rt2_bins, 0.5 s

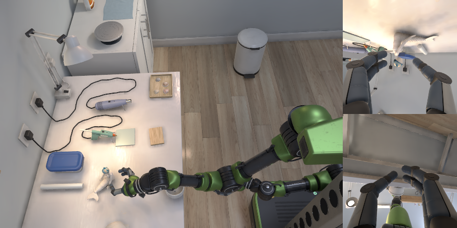R 55 508 659, -11 94 -31, -94 -20 -28, 9, tips 0 -14 145, 12 12 146, -12 12 146. L 31 958 857, 49 69 -53, -82 57 0, 55, tips 0 37 145, 12 -35 146, -12 -35 146. Camera -463 649 2061, 57 5 -82, 0 -100 -6

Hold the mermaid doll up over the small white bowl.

0 128 128 128 128 128 128 237 128 128 128 128 128 128 128 128 128 152 157 103 129 127 133 143 128 128 128 128 128 128 128 128 128
